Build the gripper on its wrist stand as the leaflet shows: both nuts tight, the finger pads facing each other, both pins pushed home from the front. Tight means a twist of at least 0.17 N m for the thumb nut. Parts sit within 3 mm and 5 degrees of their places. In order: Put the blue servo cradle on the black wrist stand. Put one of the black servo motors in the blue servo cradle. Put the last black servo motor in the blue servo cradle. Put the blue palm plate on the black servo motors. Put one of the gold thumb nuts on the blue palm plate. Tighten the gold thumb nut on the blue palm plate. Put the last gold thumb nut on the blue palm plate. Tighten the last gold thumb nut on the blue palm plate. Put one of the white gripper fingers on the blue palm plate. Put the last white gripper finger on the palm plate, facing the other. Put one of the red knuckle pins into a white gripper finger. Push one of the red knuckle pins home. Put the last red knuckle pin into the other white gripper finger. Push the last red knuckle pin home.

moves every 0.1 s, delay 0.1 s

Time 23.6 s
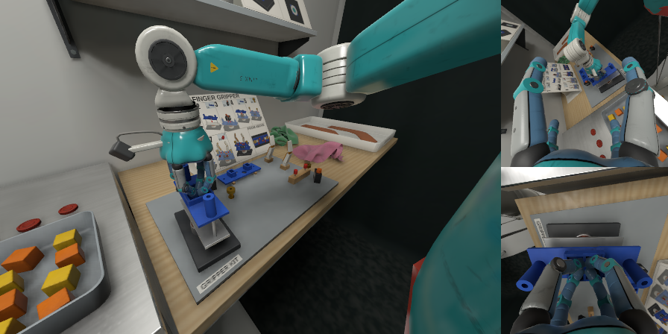C528 R474547317501600503517497598003t500492622i508500622m500508622r492500622e542498338 L427476275566546560567500426126t500573623i573500623m500427623r427500623e385500189 E458528

hold
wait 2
R500501499t500518488i472501478m501471477r528501478
R500504499
R500506499i472501478m501471477r528501478
R500499499i472501478m501471477r528501478
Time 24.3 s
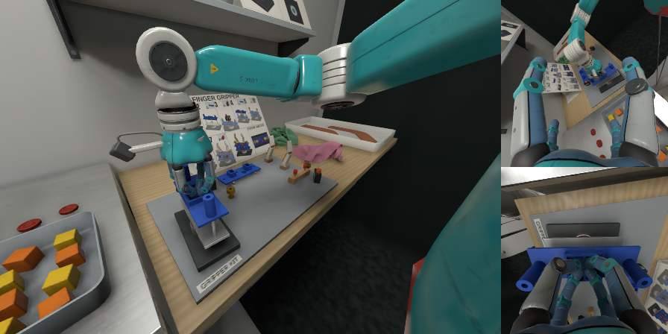C528 R474548318501600503517497598003t500492622i508500622m500508622r492500622e542498339 L427476275566546560567500426126t500573623i573500623m500427623r427500623e384500189 E458528

Ri472501478m501471477r528501478
R500499500i472501478m501471477r528501478
Ri472501478m501471477r528501478
Ri472501478m501471477r528501478
Ri472501478m501471477r528501478
Ri472501478m501471477r528501478
R501499501i472501478m501471477r528501478
R501500501i472501478m501471477r528501478
